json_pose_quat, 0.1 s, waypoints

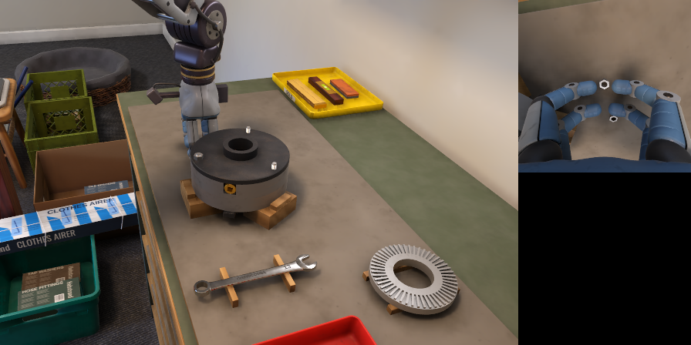R 792 360 19, 0 0 -100, 10 100 0, 19, tips 18 -17 131, 18 17 131, -18 13 130, -18 -13 130. Base. Camera 617 -377 483, 31 77 -56, 94 -35 4
{"arm": {"position": [0.792, 0.360, 0.019], "rotation": [0.002, -0.049, -0.999, 0.001], "gripper": 0.019, "thumb": [0.018, -0.017, 0.131], "index": [0.018, 0.017, 0.131], "middle": [-0.018, 0.013, 0.130], "ring": [-0.018, -0.013, 0.130]}, "base": [0.000, 0.000, 0.000]}

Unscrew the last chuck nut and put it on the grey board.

{"arm": {"position": [0.792, 0.360, 0.044], "rotation": [0.001, -0.047, -0.999, -0.001], "gripper": 0.021, "thumb": [0.018, -0.018, 0.131], "index": [0.018, 0.018, 0.131], "middle": [-0.018, 0.017, 0.130], "ring": [-0.018, -0.017, 0.130]}}
